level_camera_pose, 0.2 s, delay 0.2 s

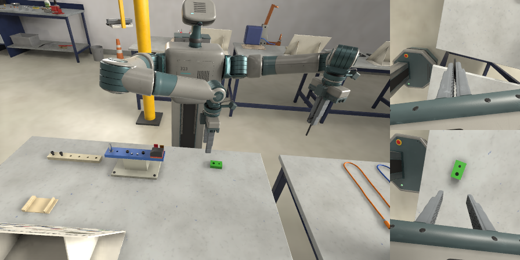R 91 594 702, -1 100 0, 10 1 -99, 56. L 509 445 708, 0 100 0, 34 0 -94, 5. Base. Camera 724, 4 59 81, 100 -6 0
R523649425499600500510501401056 L627611427500600500534500406005 B500500500

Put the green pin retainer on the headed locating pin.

R536663426500600500491500400056 L627611427500600500534500406000
